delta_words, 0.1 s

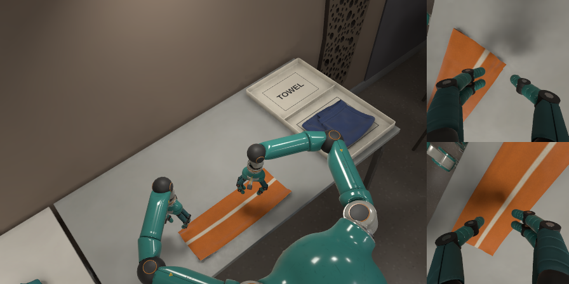R 51 1454 930, -9 99 -5, -97 -8 23, 46, tips 0 -32 146, 12 32 147, -12 31 147. L -247 1464 804, 9 99 -6, -93 11 36, 43, tips 0 30 145, 12 -30 147, -12 -29 146. Base. Camera 2367, -6 77 63, 100 7 0

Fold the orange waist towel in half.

R left 23 near 37 tipaway 2 ccw 7 close 5t500501500i500499500m500499500 L left 1 down 2 tipnear 2 ccw 7 tipleft 1 close 1t500501500i500502499m500499500 B500500500
